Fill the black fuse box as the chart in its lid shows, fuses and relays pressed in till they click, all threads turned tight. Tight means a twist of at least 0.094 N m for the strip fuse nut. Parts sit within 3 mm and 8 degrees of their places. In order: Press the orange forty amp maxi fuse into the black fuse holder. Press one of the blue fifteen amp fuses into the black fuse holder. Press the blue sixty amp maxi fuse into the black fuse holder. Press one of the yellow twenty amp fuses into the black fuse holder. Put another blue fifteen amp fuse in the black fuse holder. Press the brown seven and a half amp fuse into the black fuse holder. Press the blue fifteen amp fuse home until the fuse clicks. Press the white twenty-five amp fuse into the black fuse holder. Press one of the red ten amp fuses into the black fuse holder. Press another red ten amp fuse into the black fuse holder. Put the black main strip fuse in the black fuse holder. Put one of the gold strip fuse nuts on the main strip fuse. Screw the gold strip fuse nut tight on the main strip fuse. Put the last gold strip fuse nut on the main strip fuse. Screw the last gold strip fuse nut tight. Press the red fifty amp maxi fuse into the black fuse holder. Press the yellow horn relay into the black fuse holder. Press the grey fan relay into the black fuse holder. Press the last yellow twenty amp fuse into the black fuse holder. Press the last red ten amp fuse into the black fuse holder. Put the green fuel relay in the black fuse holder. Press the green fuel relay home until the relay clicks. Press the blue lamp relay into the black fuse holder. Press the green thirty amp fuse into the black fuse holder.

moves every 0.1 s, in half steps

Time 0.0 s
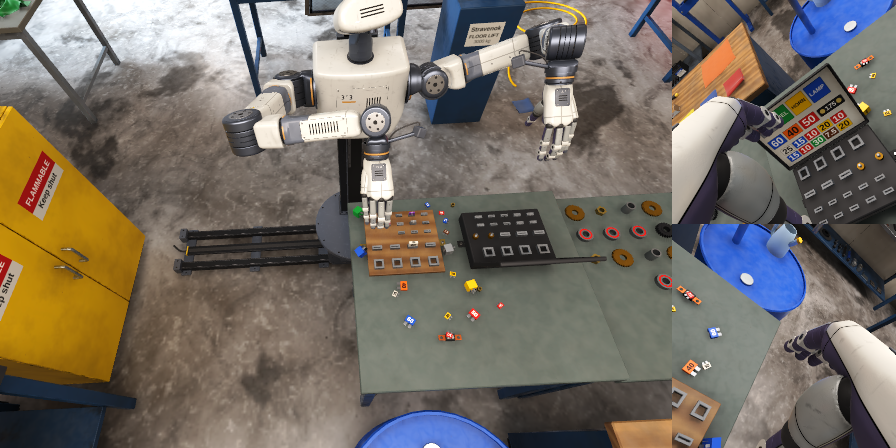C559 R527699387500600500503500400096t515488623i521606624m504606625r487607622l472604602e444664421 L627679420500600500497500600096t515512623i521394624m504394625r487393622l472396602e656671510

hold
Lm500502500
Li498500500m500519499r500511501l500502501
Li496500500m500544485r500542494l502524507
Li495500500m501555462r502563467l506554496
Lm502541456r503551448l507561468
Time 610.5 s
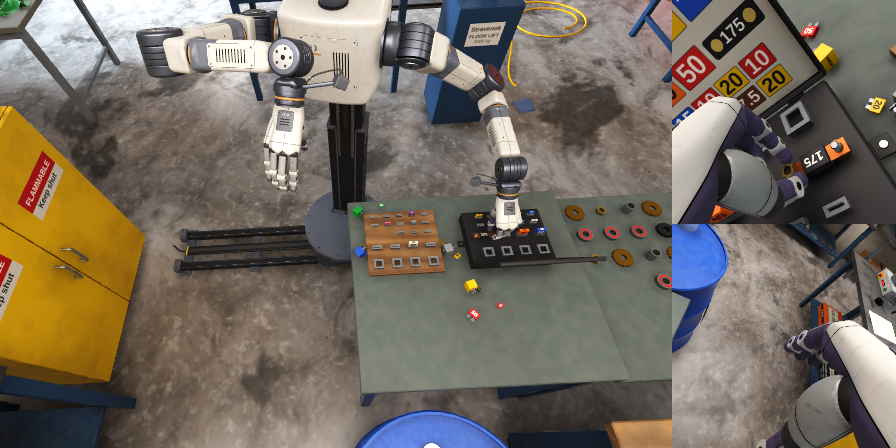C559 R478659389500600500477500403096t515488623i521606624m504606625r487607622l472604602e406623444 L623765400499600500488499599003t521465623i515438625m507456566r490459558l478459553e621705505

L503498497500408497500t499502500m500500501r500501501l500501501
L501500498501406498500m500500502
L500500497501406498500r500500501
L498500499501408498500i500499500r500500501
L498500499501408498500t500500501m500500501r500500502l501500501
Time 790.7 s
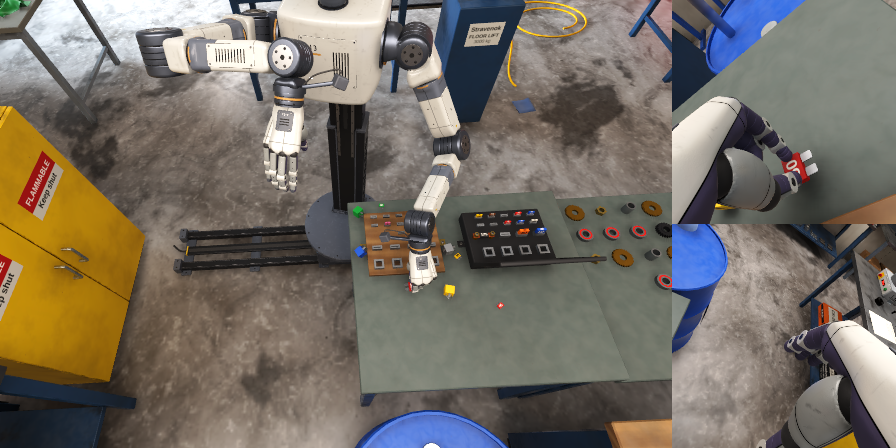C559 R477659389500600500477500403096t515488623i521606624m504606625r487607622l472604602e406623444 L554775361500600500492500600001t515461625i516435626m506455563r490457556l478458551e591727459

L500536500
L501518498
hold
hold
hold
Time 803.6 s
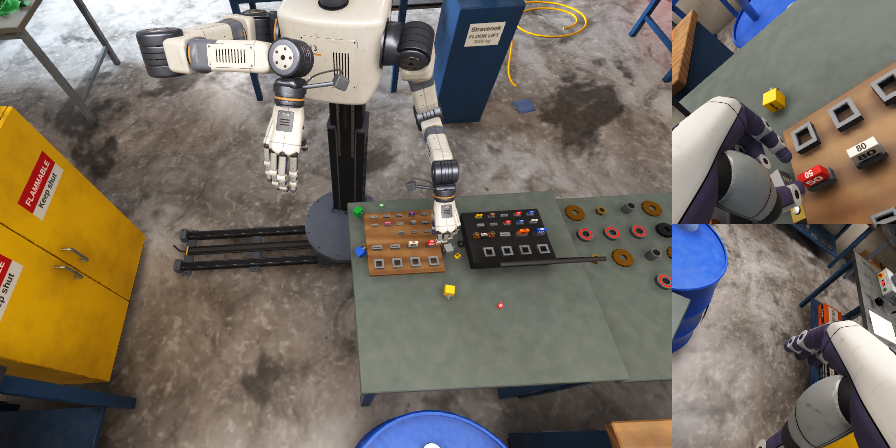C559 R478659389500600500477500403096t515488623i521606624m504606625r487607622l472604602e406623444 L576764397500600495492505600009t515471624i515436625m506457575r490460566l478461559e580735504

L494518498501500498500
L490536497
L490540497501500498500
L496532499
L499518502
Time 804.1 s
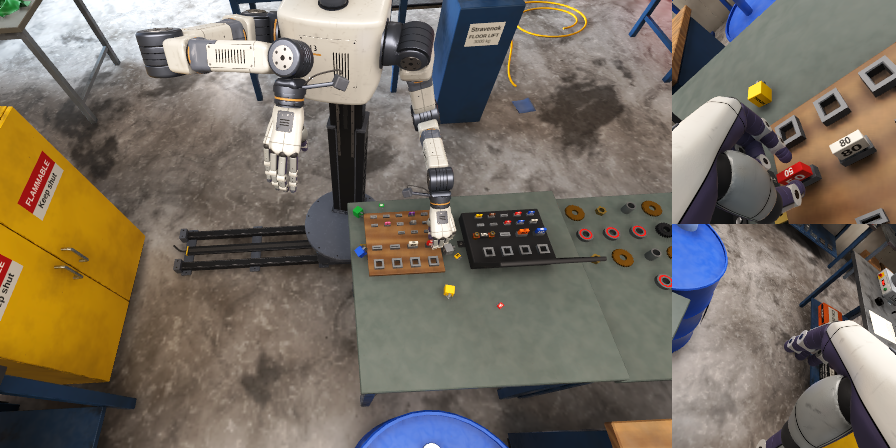C559 R477659389500600500477500403096t515488623i521606624m504606625r487607622l472604602e406623444 L574772397501600496492504600009t515471624i515436625m506457575r490460566l478461559e578735504

hold
hold
Lt500496500i500503500
hold
Li500504500
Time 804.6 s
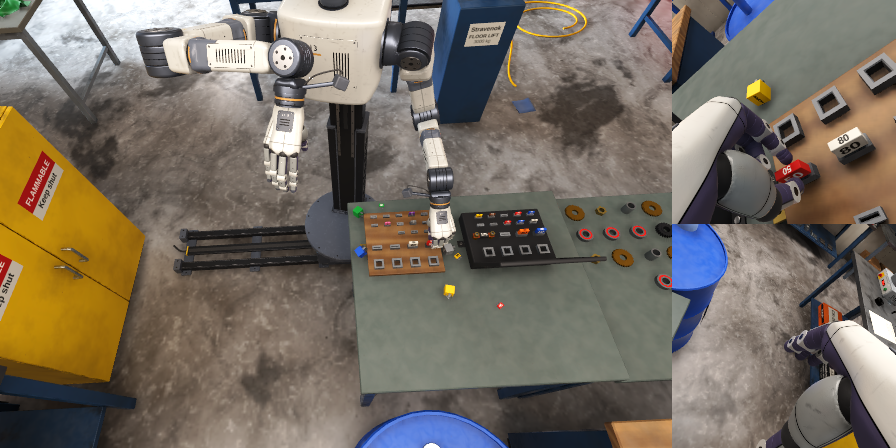C559 R478659389500600500477500403096t515488623i521606624m504606625r487607622l472604602e406623444 L575772397501600496492504600005t515467624i515438625m506457575r490460566l478461559e577735505

Lt500497500i500504500
Lt500497500
Li501504500
Lt500497500i501504500
Lt500497500i501504500
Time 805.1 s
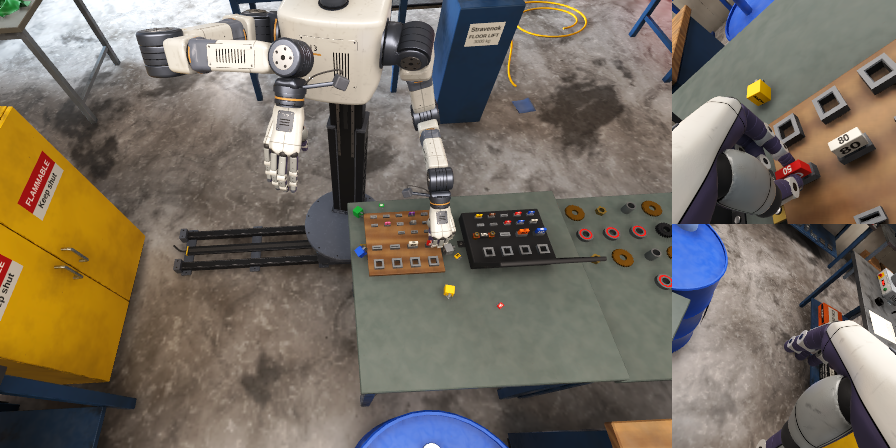C559 R478659389500600500477500403096t515488623i521606624m504606625r487607622l472604602e406623444 L575772397501600496492504600000t515465624i516443626m506457575r490460566l478461559e577735505

Lt500499499i500502499
Lt501493498i501507497m500500498r500500498l501500499
Lt501488496i502512495m500500497r500500497l501500497
Lt501487496m500500497
L500498500t501487496i502512496m500500497r500500497l501500497
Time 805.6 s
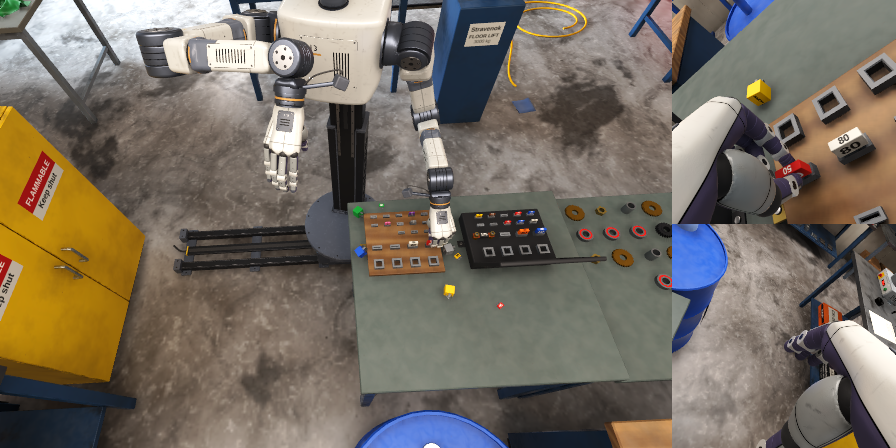C559 R478659389500600500477500403096t515488623i521606624m504606625r487607622l472604602e406623444 L575772397501600496492504600000t515463624i517444625m506457572r490460564l479461557e577735505

L500490500m500500497r500500497
L501480498m500500497r500500497l501499498
L501470498m500500497r500500497l500500498
L500466500
L499476502m500500497r500499497l500500498
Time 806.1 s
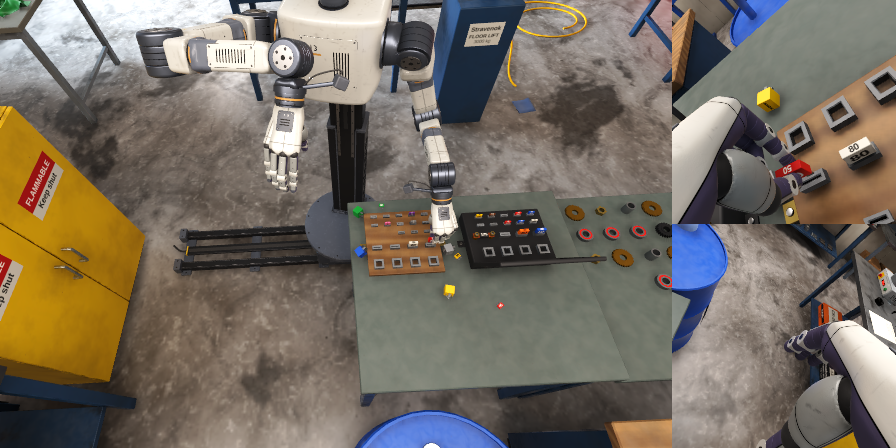C559 R478659389500600500477500403096t515488623i521606624m504606625r487607622l472604602e406623444 L575766397501600495492505600000t515463624i517444625m506456568r490460560l479461554e579735504

hold
Lm500500497
L498500499m500500497r499499498l500499499
L498496499
L501478498
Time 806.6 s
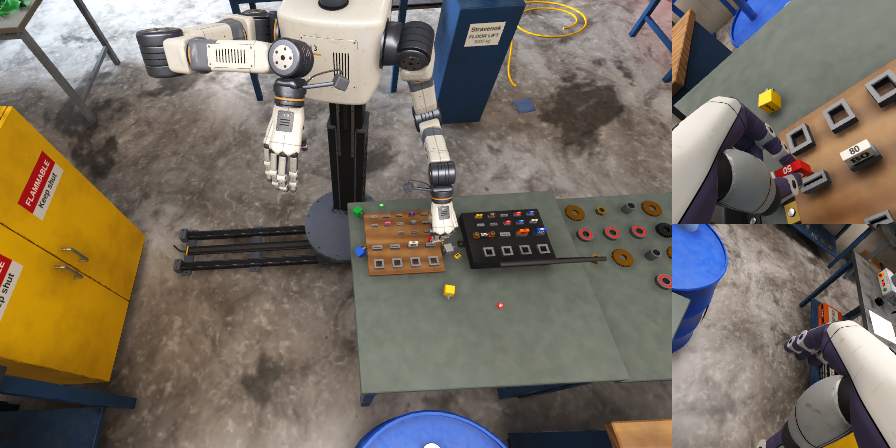C559 R478659389500600500477500403096t515488623i521606624m504606625r487607622l472604602e406623444 L574764397501600496492504600000t515463624i517444625m506456563r490458557l479460552e579735503

L508454499t502488496m500499499r500498499l500499499
L533436501
L566428503
L596452504
L617482504
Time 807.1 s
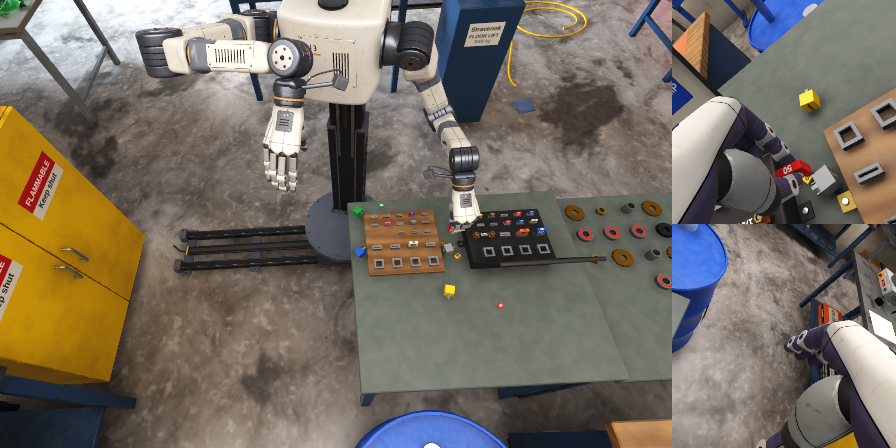C559 R477659389500600500477500403096t515488623i521606624m504606625r487607622l472604602e406623444 L590750398501600496492505600000t516463624i517444625m506455563r490457556l478459551e589732501

L624498504
L627500504499498502500
L624500504
L621502505
L614512504e532478493
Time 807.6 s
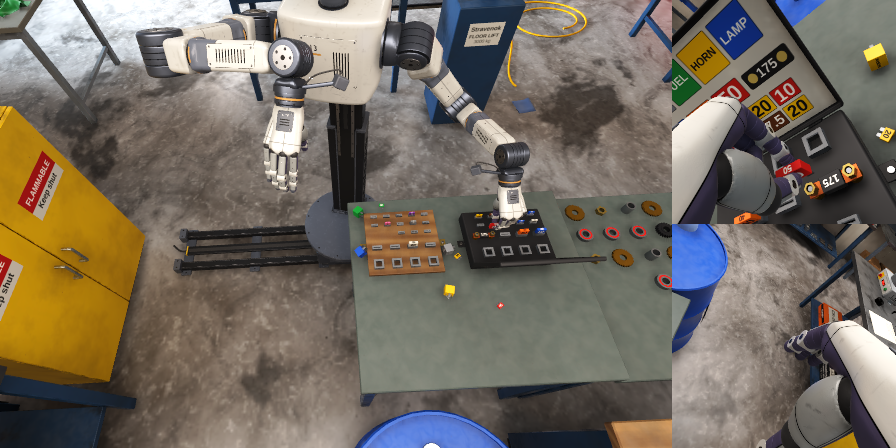C559 R477659389500600500477500403096t515488623i521606624m504606625r487607622l472604602e406623444 L624751399500600495491505600000t516463624i517444625m506455563r490457556l478459551e603723503

L598526504e520486491
L558540502
L522546502
L500532500
hold
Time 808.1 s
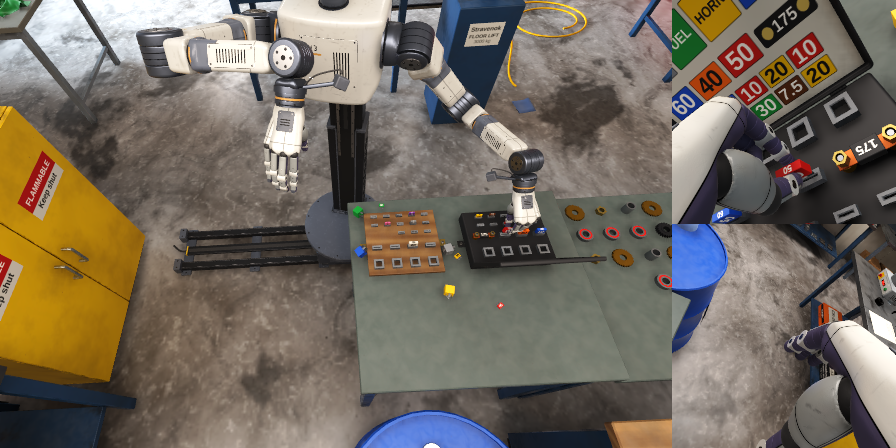C559 R478659389500600500477500403096t515488623i521606624m504606625r487607622l472604602e406623444 L634759400500600495491505600000t516463624i517444625m506455563r490457556l478459551e605722502

hold
hold
L502508501496498499500
L503514503494498498500
L502518504496500499500
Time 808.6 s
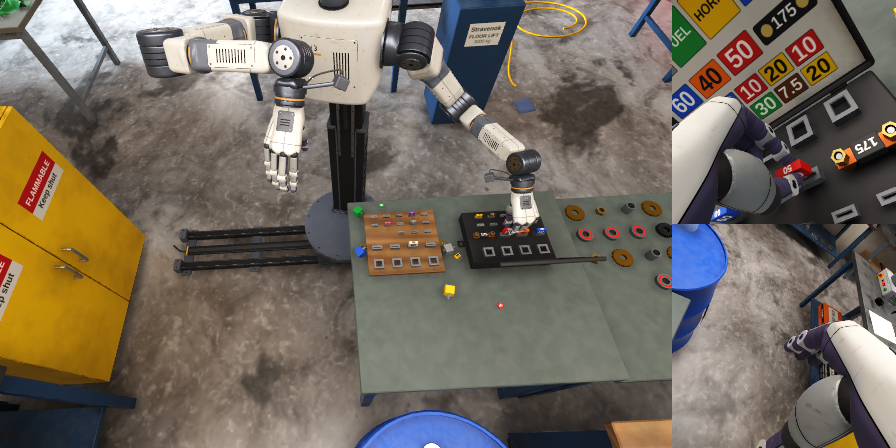C559 R478659389500600500477500403096t515488623i521606624m504606625r487607622l472604602e406623444 L635761400501600492491508599000t516463624i517444625m506455563r490457556l478459551e603723503

L500516503
L500512500
hold
L500508500
hold
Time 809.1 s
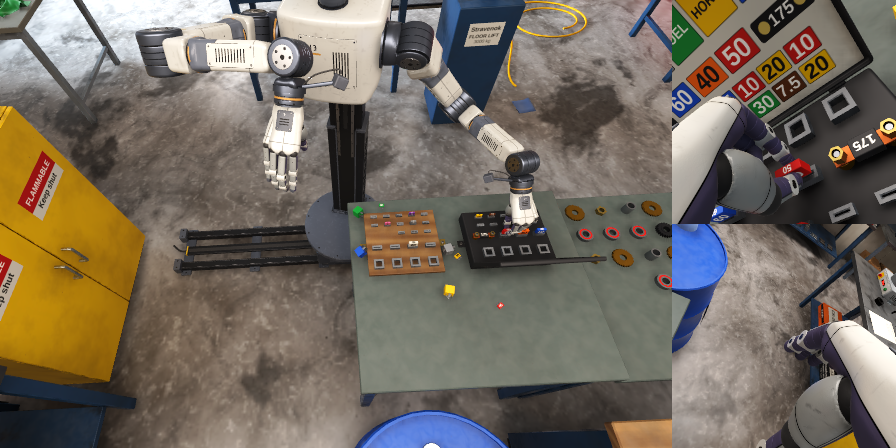C559 R477659389500600500477500403096t515488623i521606624m504606625r487607622l472604602e406623444 L635762400501600492491508599000t516463624i517444625m506455563r490457556l478459551e603723503

Lt503485494i502515493
Lt504477490i504523489m500500501
Lt504475489i504525488
Li505525488
L500508500
L500516500
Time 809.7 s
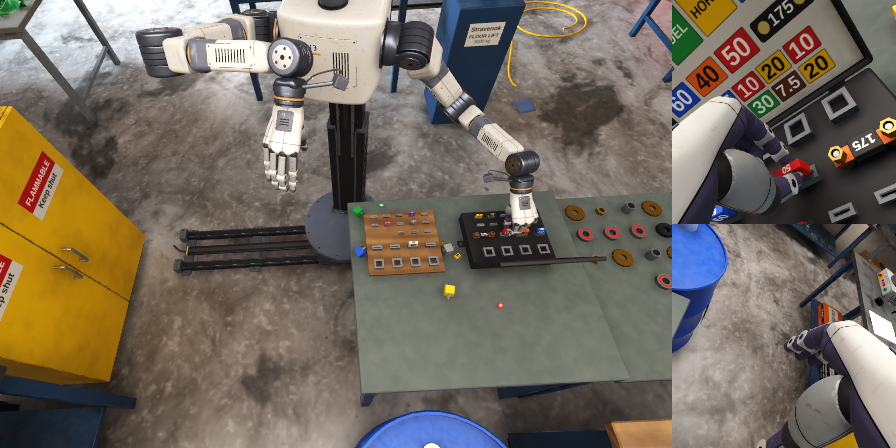C559 R477659389500600500477500403096t515488623i521606624m504606625r487607622l472604602e406623444 L635762400501600492491508599000t516462623i516444625m506455563r490457556l478459551e603723503

L499524502504500501500
L499522502
hold
hold
hold
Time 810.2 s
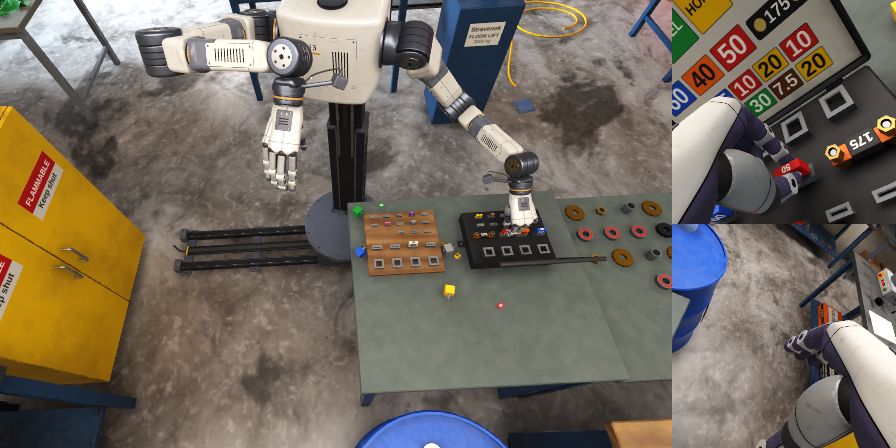C559 R477659389500600500477500403096t515488623i521606624m504606625r487607622l472604602e406623444 L634763400501600492491508599000t516462623i516444625m506455563r490457556l478459551e603723502

L502512501500500500500t504479491i504522490m500500499
L502504501t503485495i503516494
L501504498500500500500t501495498i501505498m500499500
Lt499501500i499499500m500500501
Lt500503500i499497500
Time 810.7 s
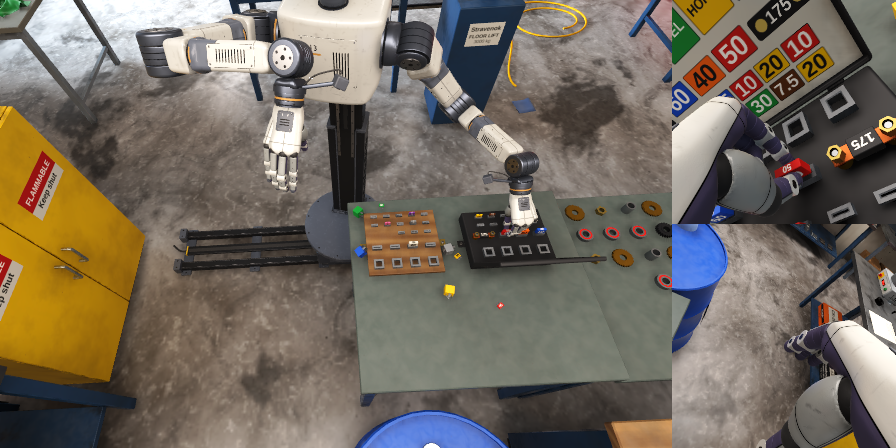C559 R477659389500600500477500403096t515488623i521606624m504606625r487607622l472604602e406623444 L635763400501600492491508599000t516463623i516443625m507455563r490457556l478459551e602724503

Lt500504500i499495500
Lt500507500i499493500m500501505r500502503l500500503
Lm500500504l500501503
Lt499504501i499497500m500500503r500502507l501502506
L500496500m500502504r500500504l500501504
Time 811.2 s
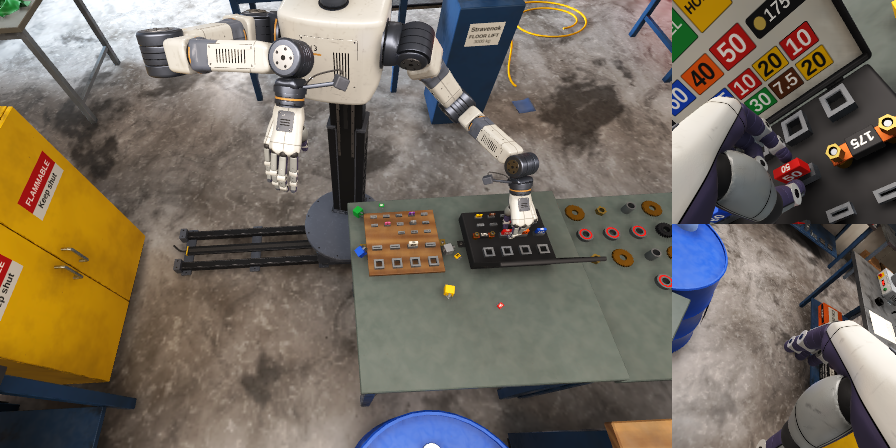C559 R478659389500600500477500403096t515488623i521606624m504606625r487607622l472604602e406623444 L635764400501600492491508599009t516470624i515436625m507456567r490459559l478459553e602724503

L500480500m500502505r500500503l500500503
L500466500499496502500r500500502l500500502
L500470500500478503500r500500502
L500482500502458504500t500494500i500505500m499499502r500501503l501501502
L498490499502444504500
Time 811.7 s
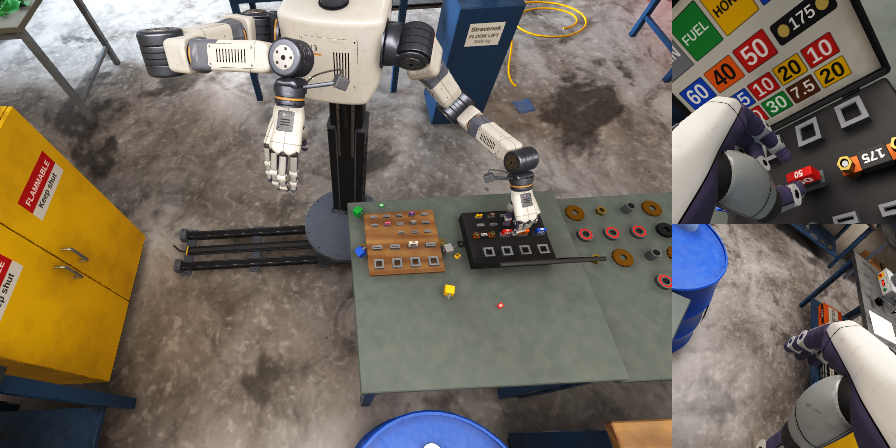C559 R478659389500600500477500403096t515488623i521606624m504606625r487607622l472604602e406623444 L635758400501600492476508597008t515470625i515436625m506458573r490459564l478461558e600725502

L498492499503436505500t500494500i501505500m500499502
L498494499505434504500t500499500i500502500e438542456
L498494499505434504500t501495499i501505499m500500499
L498494499503434503500t500498500i500503500m500499500
L498494499503434503500t500495499i500504499m500500499
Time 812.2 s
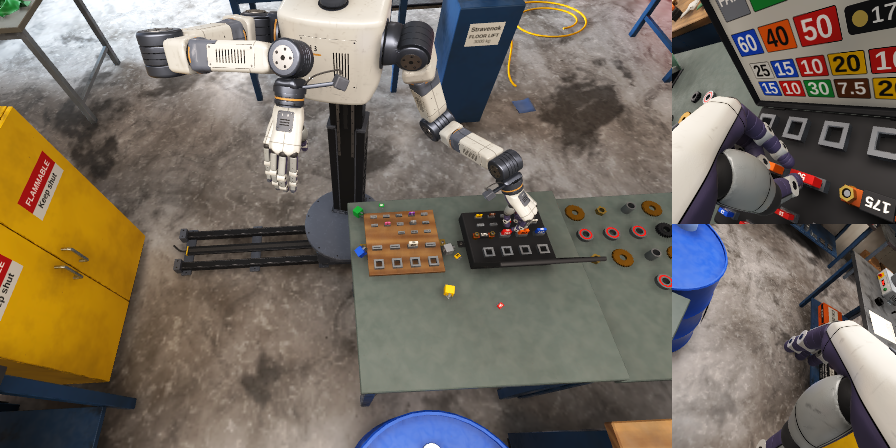C559 R478659389500600500477500403096t515488623i521606624m504606625r487607622l472604602e406623444 L634756400500600495425503566000t515463624i516443625m506457574r490460566l479461559e585735491

L498494499506434502500t500501500i500499500m500500501
L498496499506434502500t500501500i500499500
L498496499504434501500
L497496497504438501500
L498500499504452501500
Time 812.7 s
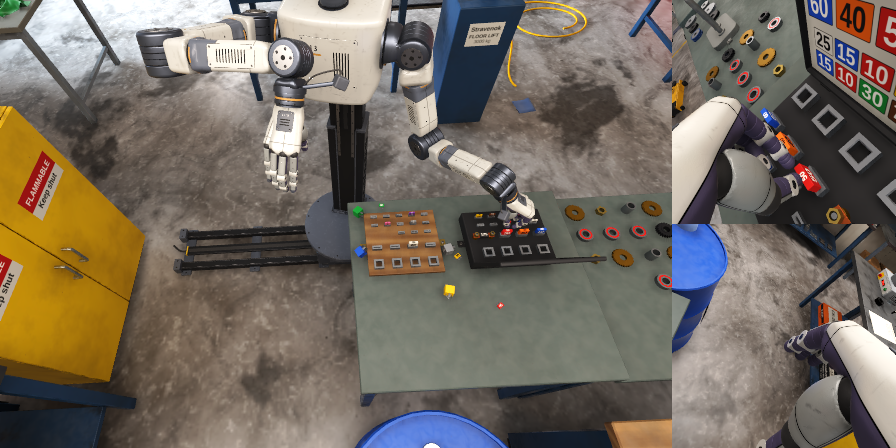C559 R478659389500600500477500403096t515488623i521606624m504606625r487607622l472604602e406623444 L634754400500600498401500512000t515463624i516443625m506457575r490460566l479461559e574737473

L498508499504468501500
L500508500
L500504500500496500500
hold
L500500500
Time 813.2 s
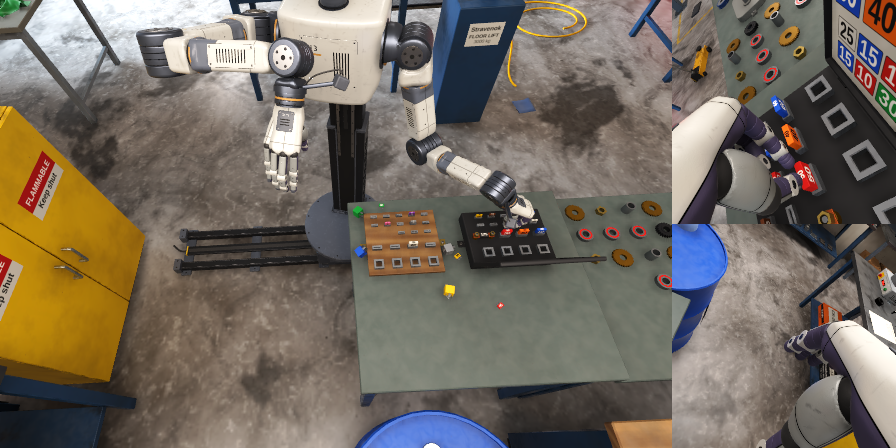C559 R478659389500600500477500403096t515488623i521606624m504606625r487607622l472604602e406623444 L634756400500600499400500497000t515463624i516443625m506457575r490460566l479461559e572737468

L500502500
L503514500
L502528501503500500500
L500532503504500501500e502500510
L500532503503500503500
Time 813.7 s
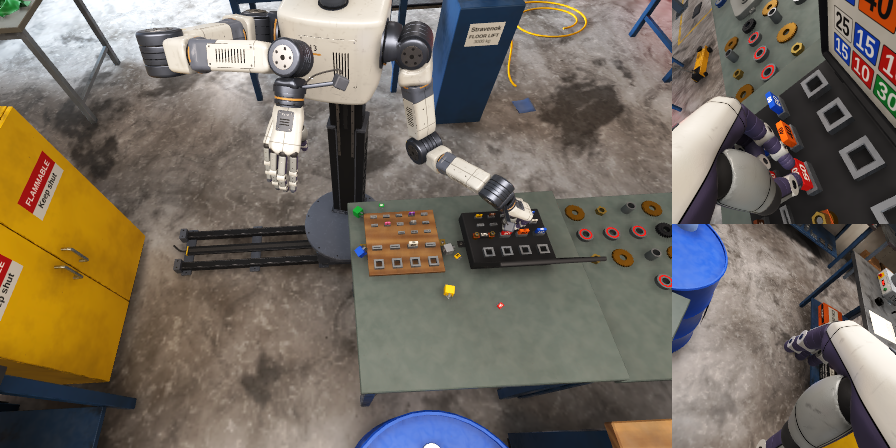C559 R477659389500600500477500403096t515488623i521606624m504606625r487607622l472604602e406623444 L634759400500600501400500497000t515463624i516444625m506457575r490460566l479461559e572737469

L499536504505500504500t500499500
L497544503506502505500t500494498i500503499m500500498r500500499l500500499
L499538502t500490497i501508497m500500497r500500497l500500497
L499538502t501489496i502510496m500500497l501500497
Lm500500497r500500497
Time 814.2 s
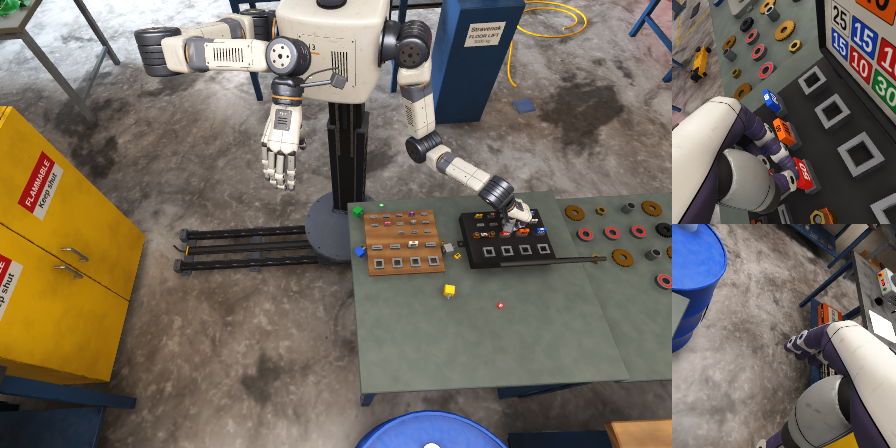C559 R477659390500600500477500403096t515488623i521606624m504606625r487607622l472604602e406623444 L634761400499600501400500498000t516457622i517448623m506456572r490460563l479461557e572737469

Lm500500497r500500497l501499497
L499532502m500500497
L499516502502498501500m500500497r500500497
L500496500498498499500m500500497r500499497l500500498
L501476498498500499500m500500497l500500498
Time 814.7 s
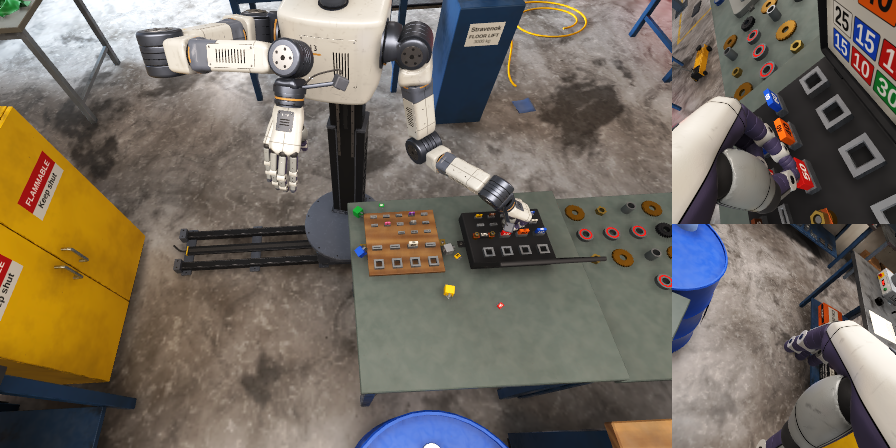C559 R478659389500600500477500403096t515488623i521606624m504606625r487607622l472604602e406623444 L634760400500600501400500497000t516457622i517447623m506456567r490460559l479460553e572737470

L501458498i501508497m500500497r500499498l500499498
L499466502498500499500m500500497r499499498
Lm500499498l500499499
Lm500499498r500499499l500499499
Lt501492497r500499499
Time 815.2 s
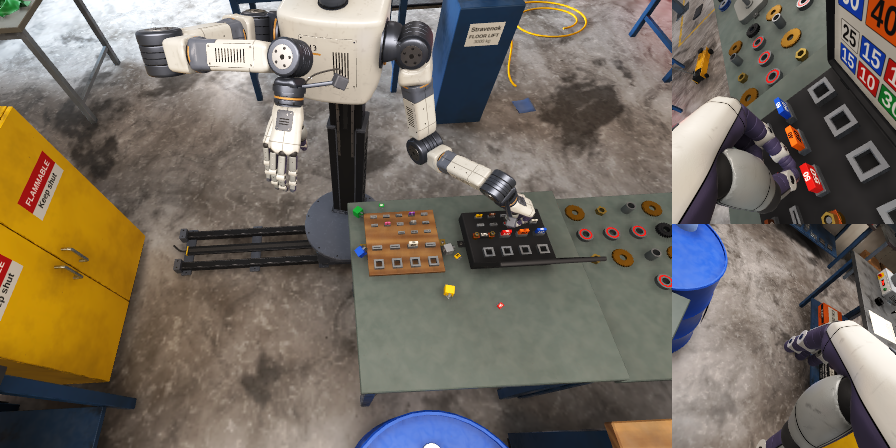C559 R477659389500600500477500403096t515488623i521606624m504606625r487607622l472604602e406623444 L634755400501600500400501497000t516457622i517447624m507455563r490458556l478459551e573737468

Lr500498499
Lt501495499i501505499m500499499r500499499l500499499
L500488500497502500500t500498499i500502499m500500499
L499468502493502502500t499508501i499493501m500500503r500502504l500500502
L489446494486504504500t499519501i498483501m500503507r500502509l501502507
